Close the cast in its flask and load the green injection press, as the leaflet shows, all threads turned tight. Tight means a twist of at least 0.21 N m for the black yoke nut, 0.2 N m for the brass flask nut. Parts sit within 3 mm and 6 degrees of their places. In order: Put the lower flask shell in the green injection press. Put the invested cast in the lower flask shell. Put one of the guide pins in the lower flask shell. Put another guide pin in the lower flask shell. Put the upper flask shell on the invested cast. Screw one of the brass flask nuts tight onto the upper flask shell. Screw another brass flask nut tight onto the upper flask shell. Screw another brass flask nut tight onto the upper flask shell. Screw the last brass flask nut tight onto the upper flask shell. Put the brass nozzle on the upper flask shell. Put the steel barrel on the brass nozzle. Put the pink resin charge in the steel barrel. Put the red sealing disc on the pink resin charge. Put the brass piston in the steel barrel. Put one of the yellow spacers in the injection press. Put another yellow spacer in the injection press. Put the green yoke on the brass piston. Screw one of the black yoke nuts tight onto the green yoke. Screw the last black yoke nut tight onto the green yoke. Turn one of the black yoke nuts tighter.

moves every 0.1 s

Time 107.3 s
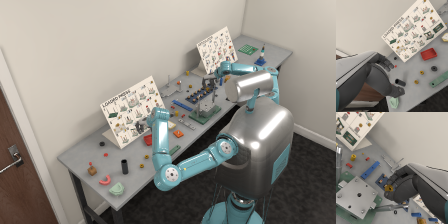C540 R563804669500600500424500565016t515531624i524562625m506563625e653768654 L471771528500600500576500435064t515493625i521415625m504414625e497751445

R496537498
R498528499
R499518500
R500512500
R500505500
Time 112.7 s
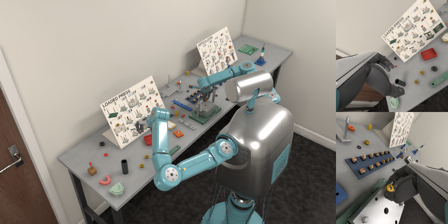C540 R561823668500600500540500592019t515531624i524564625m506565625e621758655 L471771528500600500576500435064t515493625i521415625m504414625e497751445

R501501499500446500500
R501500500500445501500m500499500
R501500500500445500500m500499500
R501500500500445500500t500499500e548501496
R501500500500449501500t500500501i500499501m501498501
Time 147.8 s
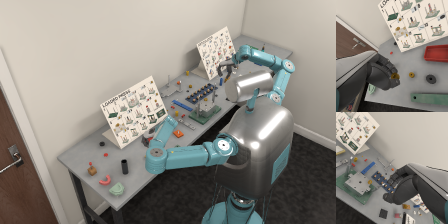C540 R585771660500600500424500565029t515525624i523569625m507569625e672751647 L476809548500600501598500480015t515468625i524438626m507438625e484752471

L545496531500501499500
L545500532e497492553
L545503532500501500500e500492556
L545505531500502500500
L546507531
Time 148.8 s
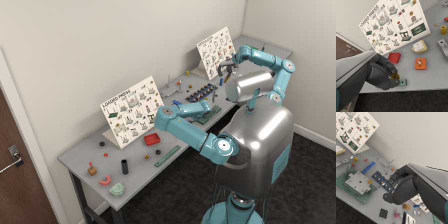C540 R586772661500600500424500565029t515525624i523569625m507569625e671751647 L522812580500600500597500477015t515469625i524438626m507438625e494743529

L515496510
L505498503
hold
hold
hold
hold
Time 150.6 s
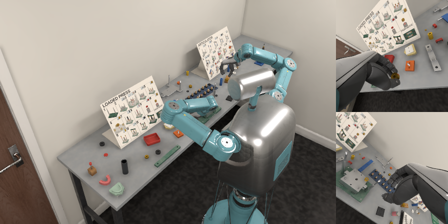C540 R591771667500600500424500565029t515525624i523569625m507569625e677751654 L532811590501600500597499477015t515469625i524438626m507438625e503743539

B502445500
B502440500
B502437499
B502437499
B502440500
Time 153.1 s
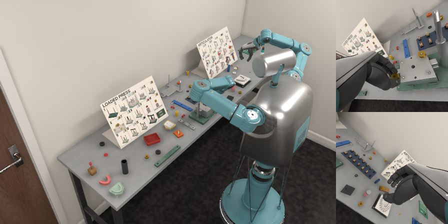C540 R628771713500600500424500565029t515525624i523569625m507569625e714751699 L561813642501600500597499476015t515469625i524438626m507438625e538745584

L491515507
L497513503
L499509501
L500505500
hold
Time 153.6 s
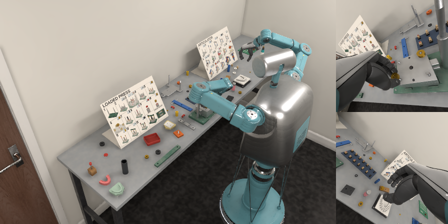C540 R628771713500600500424500565029t515525624i523569625m507569625e714751699 L560818643501600500597499476015t515469625i524438626m507438625e538749584

hold
L500500500
L500501500
L500503500
L500504500
L500504500
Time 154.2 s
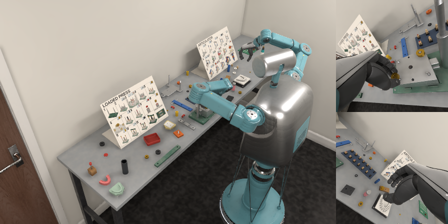C540 R628771713500600500424500565029t515525624i523569625m507569625e714751699 L560820643500600500597500476015t515469625i524438626m507438625e538749585

L500504500
L500505500
L500505500e501498501
L500504500e501498501
L500504500
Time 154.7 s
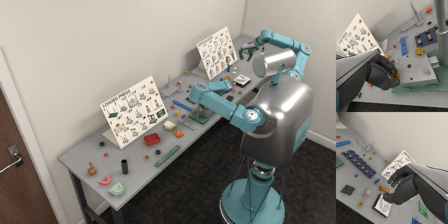C540 R628771713500600500424500565029t515525624i523569625m507569625e714751699 L560822643500600500597500476015t515469625i524438626m507438625e538750585

L500504500
L500503500
hold
hold
L501501499500522501500t501490497i499506498m499504498
L501501499500545501500t500496499i500502499m500501499
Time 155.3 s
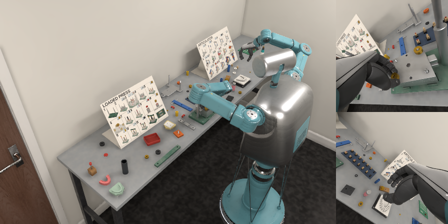C540 R628771713500600500424500565029t515525624i523569625m507569625e714751699 L560823643500600500594500465015t515468625i524438626m506438625e537750583

L501501499500555500500t500501500i500499500m500499500e477491456
L500501499499555500500i500499500
L500501499499555500500t500501500e484494457
L500501499500553499500e491490466
L500500499501544499500
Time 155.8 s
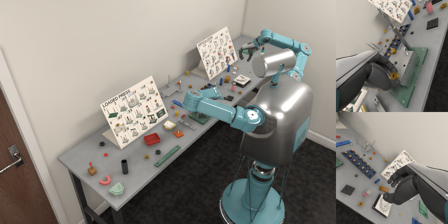C540 R628771713500600500424500565029t515525624i523569625m507569625e714751699 L560823642499600499523499403019t515470625i524436626m506436626e528746563

L501499500501533499500
L501500500500527500500i499502500e507478502
L500500500500526500500t500502500i499500500m501500500
L500499500500519500500t500504500i499497499m501497499
L500499500501510500500t500504500i499496499m501497499e501498501
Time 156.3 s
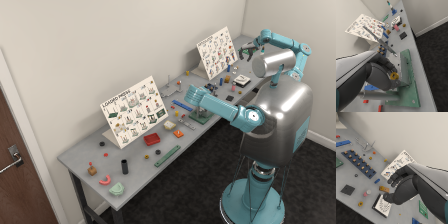C540 R628772713500600500424500565029t515525624i523569625m507569625e714752699 L560823642500600500474500403022t515472625i523435626m507435626e531736562

L501501499500497500500i500497500m501497499e496507496
L500501499499485500500m500499500e493516494
Re500500500 L501501500499477500500e490525492
L500500501500475500500e491529494
L500500501501471500500
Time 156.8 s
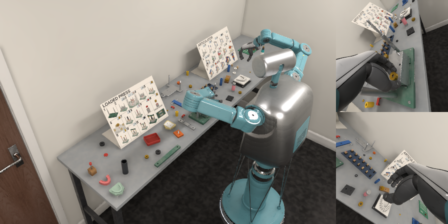C540 R628771713500600500424500565029t515525624i523569625m507569625e714751699 L560824642500600499499499400027t515474625i523432626m507432625e528745560

L500500500501460500500i500501500
L501500501500450500500e506511528
L501500502500445500500
L501500501500445501500t500499500m499501500e518506546
L501501500500445501500
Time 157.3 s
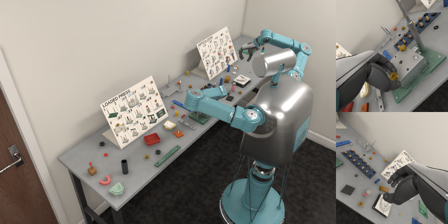C540 R628771713500600500424500565029t515525624i523569625m507569625e715751699 L560824643500600500575500434026t515474625i523433626m507433625e532752574

L501501500500453501500t500495500i500505500m500504501e521507539
L501501500499471500500m500504501
L500500500499496500500t500493499i500505499m500503499
L500500499499525500500t501486495i499507497m500506496
L500500499500546500500t500499500i500502499m500503499e481490465
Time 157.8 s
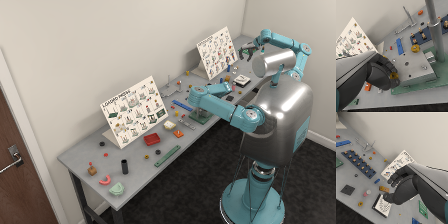C540 R628771713500600500424500565029t515525624i523569625m507569625e714751699 L560824643500600500591500459016t516468624i524437625m506436625e535754582

L500500499500554500500t499502500i501500500m500501500
L500500499500555500500t499496499i500503499m500502499e481492454
L500500499500556500500t500489497i499506499m500505498
L500500499500552500500t501485496i498507498m500506498e491488466
L499500499500542499500
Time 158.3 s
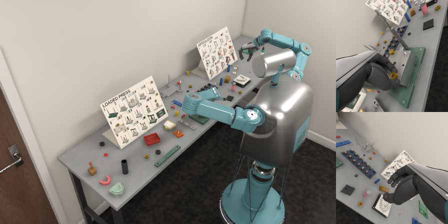C540 R628771713500600500424500565029t515525624i523569625m507569625e714751699 L560824642499600499518500402016t516468624i524437625m507436625e527749561

L500500499500533499500t500488496i499507498e503477494
L500500500500529499500t500490497i499506498m500505498
L499499500501523500500t500495499i500503499m500503499
L499499501501514500500t501500500i499500500m500501500
L500500500500501500500t501500500i500499500m500499500e497505498
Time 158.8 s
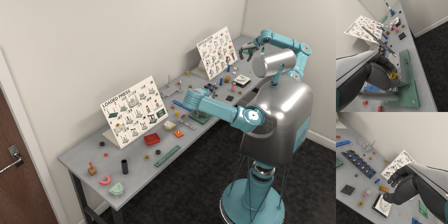C540 R628771713500600500424500565029t515525624i523569625m507569625e714751699 L560824642500600500472500404018t516469624i524436625m507436625e529741560

L501500499499486500500t500501500i500498500m500498500e495516493
L501500499499476500500t500501500i500498500m500497500e492526492
L500500500500472500500t500502500i500498500e494529497
L500500501501465501500i500499500
L500500501501454501500
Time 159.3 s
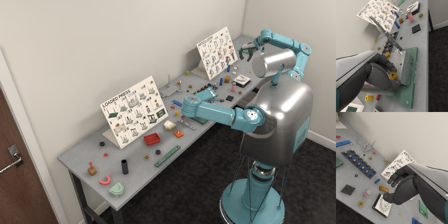C540 R628771713500600500424500565029t515525624i523569625m507569625e714751699 L560824642500600499513499401023t516471624i524433625m507433625e526752559

L501500501501447500500e509510534
L501500501500445500500m500501500
L501500501500445500500t499501500e520504548
L501500501500445500500t499500500e524502547
L501500500499458501500i500502500m500502500
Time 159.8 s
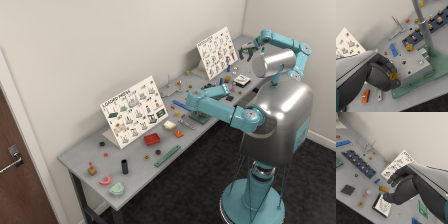C540 R628771713500600500424500565029t515525624i523569625m507569625e714751699 L560824643500600501590500456023t516471624i524433625m507433625e534756580

L501500499499478501500t500492498i500504499m500504499
L500501499499506500500t500498500i500502500m500503500
L499501500500533500500t500495499i500503499m500503499e486491476
L499500499500549500500t501487496i499507498m499506497
L500500499500554500500t502478492i498511497m499510496
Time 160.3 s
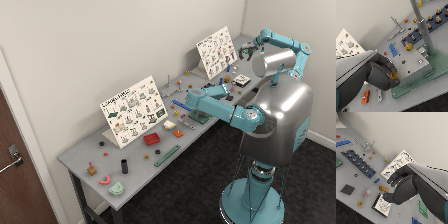C540 R628771713500600500424500565029t515525624i523569625m507569625e714751699 L560824643500600500578500438016t516468624i524436625m506437625e532755575

L500500499500555500500t502481493i498509497m500509496e483492455
L499499499500555500500t501482494i499509497m500509497
L500499500500549500500t501483494m500508497
L500499500500540499500t500485495e500482487
L500499500500534499500t500486495i498508498m500507497
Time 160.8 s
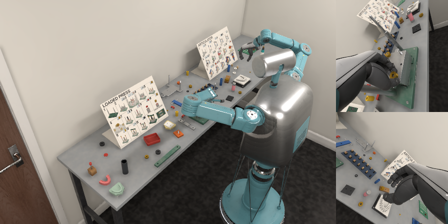C540 R628771713500600500424500565029t515525624i523569625m507569625e714751699 L560824642500600500500500400014t516466623i524437625m506437625e527749559

L500499500500529500500t500491497i499505499m500505498e505479503
L500499501501519500500t500497499i500502499m500502499
L501499501500507500500t500501500i501500500m500499500
L501500499499491500500t500501500i500498500e497508496
L501500499499478500500t500501500i500498500m500498500e495518495
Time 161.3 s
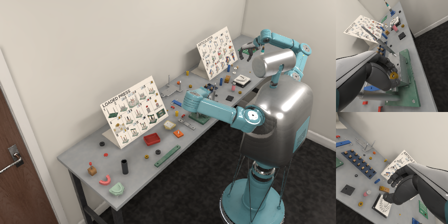C540 R628771713500600500424500565029t515525624i523569625m507569625e714751699 L560824642500600500477500403018t516469624i525436625m506435625e528745559

L501500500500471500500
L500500500501465500500i500499500
L500500501501456501500
L501500501500448500500e508510532
L501499501500445500500
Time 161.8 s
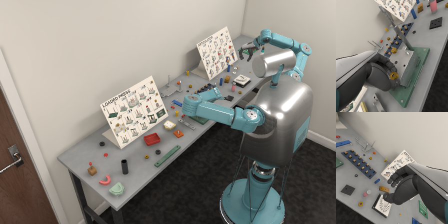C540 R628771713500600500424500565029t515525624i523569625m507569625e714751699 L560824642500600500546500411020t516469624i524434625m506434625e528753565

L501499501500445501500i500501500e518507546
L501500501500445501500
L501500501500454501500t499502501i499503501m501503501e521508538
L501501500499473500500t500492498i499503499m501503499
L501501499499500500500t502479493i498509497m500509496
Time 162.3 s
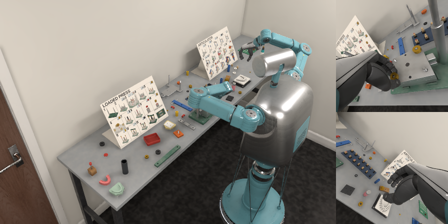C540 R628771713500600500424500565029t515525624i523569625m507569625e715751699 L560823643500600500596500473019t515469624i524436625m506435625e536757584

L500501499500528500500t502475490i498511496m499512494
L499500499500547500500t501482493i499509497m499510496e480489463
L499500499500554500500t501482493i499509497
L499500499500555500500t501480493i498510497m500510496e482491454
L499500499500556500500t501481493i498509497
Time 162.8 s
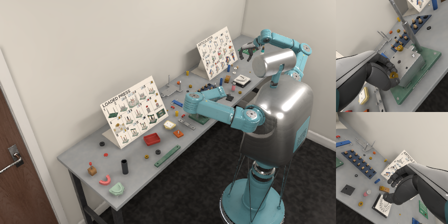C540 R628771713500600500424500565029t515525624i523569625m507569625e715751699 L560824642500600500552500415014t516466623i524437624m505436624e528754567

L499500499500552500500t500482494i498508498m500509497
L499500500500542499500t500484494m501508497e498484483
L500500500500535499500t500485495i499508498e503477496
L500500500500531500500t500489496i499506498m500506498
L500500501501521500500t500496499i500502499m499503499
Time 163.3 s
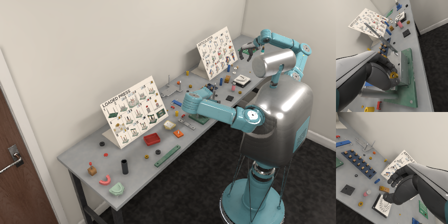C540 R628771713500600500424500565029t515525624i523569625m507569625e714751699 L560824642500600500480500402015t516466623i524437625m506436625e527745559

L500500501501510500500t501500500i500499500m499500500
L500500500500494500500t501500500i500498500m500499500
L500500500499479500500t500501499i500497500m500498500
L501500500499471500500
L500500500500466500500m500499500
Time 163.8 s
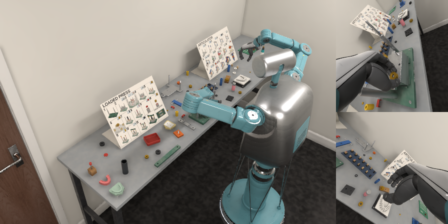C540 R628771713500600500424500565029t515525624i523569625m507569625e714751699 L560824642500600499496499400020t516469623i524434625m505434625e527746559

L500500500501456500500
L501500501501448500500t500499500i500501500
L501499502501445500500t499504502i500498501m501499501e514509542
L501500501500445501500t499500501i500500501m501501500
L501500501499445501500t499504501m501500500
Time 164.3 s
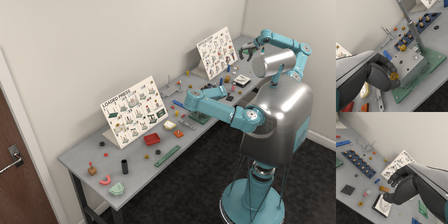C540 R628771713500600500424500565029t515525624i523569625m507569625e714751699 L560824643500600500575500434023t516471624i524433625m506433625e531753574

L501500500499453500500i500501500e521508538
L501500499500474500500
Lt500501500
L500501499499499500500
hold
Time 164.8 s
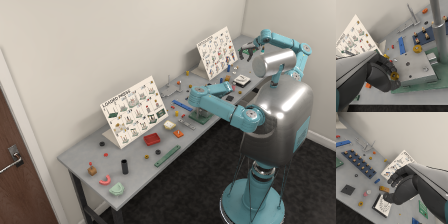C540 R628771713500600500424500565029t515525624i523569625m507569625e715751699 L560824642500600500596500472025t515473624i524434625m506433625e537755584

hold
L501500501500498500500t500498500i500502500m500501500
L500500501501500500500t500499500i500501500m500501500
L499500501501519500500t501490498i499505499m500504499
L499500500500541500500t502479494i499510497m499510497
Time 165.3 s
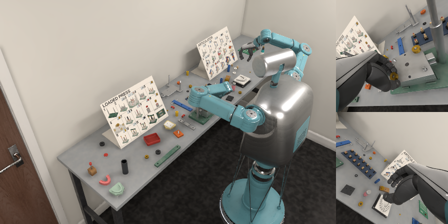C540 R628772713500600500424500565029t515525624i523569625m507569625e715751699 L560824643500600500593500463021t515470624i524436625m506434625e536755582

L500500498500552500500t503470488i498515495m499515494e478490457
L499500498500555500500t502478491i499511496m500511495
L498500499500555500500t500480493m500511496e484491455
L498499499500554499500t499482493i498510497m500510496
L499499500500545499500t499483494i498508498m499509497
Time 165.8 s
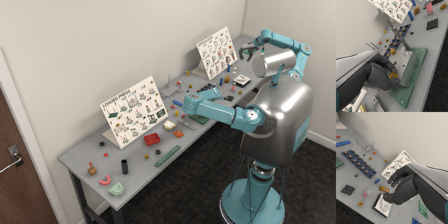C540 R628771713500600500424500565029t515525624i523569625m507569625e714751699 L560824642500600499523499403014t517466623i524438624m506436625e527750561

L499500500500536500500t499486495i499507498m500507497e501482491
L499500500500531500500t499488496i499506498m500506498
L498499501500526500500t499493498i499504499m500504499e505482504
L498499501501516499500t500499500i500501500m500501500
L499499501501503500500t501500500i500499500m500499500
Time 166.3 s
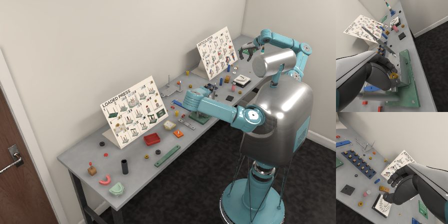C540 R628771713500600500424500565029t515525624i523569625m507569625e715751699 L560824642500600500472500404016t517468624i524438625m506436625e528743560

L500500500500488500500t500500499i500499500e498509498
L501500500499477500500t499501500i500498500m500498500e495518496
L500500500500471500500
L500500500500465501500t500501500i500499500m500499500
L501500501500455500500e504512521
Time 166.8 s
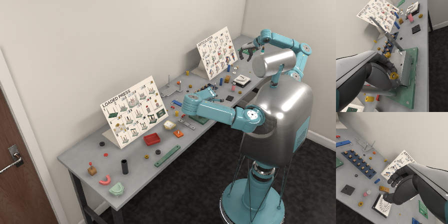C540 R628771713500600500424500565029t515525624i523569625m507569625e714751699 L560824642500600499512499401020t516470624i524435625m506433625e527750560

L501500501501448500500
L500500501501445500500e514507541
L500500501500445500500t500501500m500501500
L501500501500445500500t499502500i500499500
L501500500499456501500t499501500i500500501e520508536
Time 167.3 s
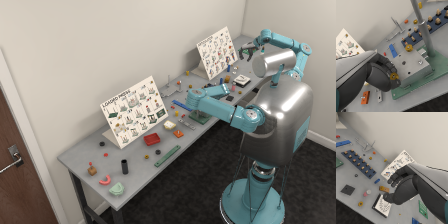C540 R628771713500600500424500565029t515525624i523569625m507569625e714751699 L560823643501600501589500454021t516471624i524435625m506434625e534755579

L501500499499475501500t499492499i499504499m500503499
L500500499499502500500t501479494i499510497m500509496
L500501499500530500500t503469487i498516494m499515493
L499501499500548500500t502475489i498514495m499513494e480490463
L499500499500555500500t502477491i498512496m499512496
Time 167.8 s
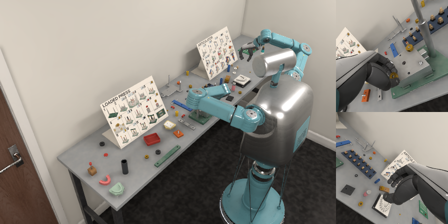C540 R628771713500600500424500565029t515525624i523569625m507569625e715751699 L560824643500600500580500440014t516466623i524438625m506436624e532754576

L498500499500556500500t501479492i498511496m500511496e483491455
L498500499500556500500t501481493i498510497m500510497
L499501499500550500500t500484494i499508498m500508497
L499501500500541499500t499486495i499507498m500507498e499483485
L499501500500534499500t499489496i499506498m500506498
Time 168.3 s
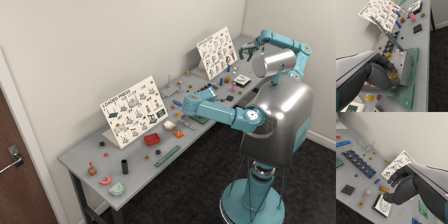C540 R628771713500600500424500565029t515525624i523569625m507569625e714751699 L560824642500600499502499400014t517466623i524438625m506436624e527748559

L499500500500530500500t499492498i499504499m500504499
L499500501501521500500t500496499i500501499m500502499e503488502
L499500501501510500500t501500500i500499500m500499500
L500501500500494500500i500499500e499504498
L500501500499480500500t500501500i500498500m500498500e495515495
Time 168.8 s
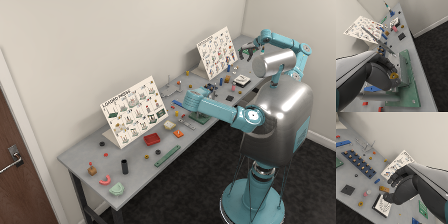C540 R628771713500600500424500565029t515525624i523569625m507569625e714751699 L560824642500600500476500403018t517468624i524437625m506435625e528743559

L500500500500473500500i500498500m500498500
L500499501500469500500
L500500501500459500500
L501500501501450500500
L501499501501446500500m500501500e512509538
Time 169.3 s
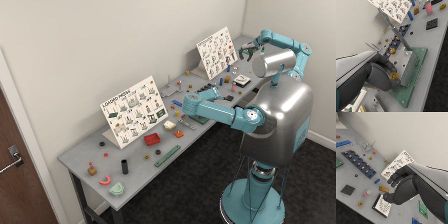C540 R628771713500600500424500565029t515525624i523569625m507569625e714751699 L560824642500600500540499408021t517470624i524435625m506433625e528752564

L501499501500445500500m500502500
L501500501500445501500t499502500m500501500e522507548
L501501500500449501500t498499501i500502501m500502501
L500500500500467501500t499495499i500502500m500502499
L500500500499490500500t501481495i499508498m500509497
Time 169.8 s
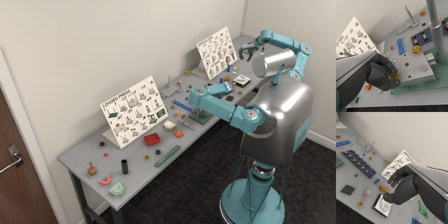C540 R628772713500600500424500565029t515525624i523569625m507569625e714751699 L560823643500600501596500472019t516469624i524436625m506435625e536756584

L500501499499520500500t503471488i498513495m499514494e492493486
L499500499500543500500t502477490i498511496m499512495
L499500499500553500500t501480492i499510497m500511496e479489457
L499500499500555500500t499483494i499508498m500510497
L499500499500555500500t499484495m500508497
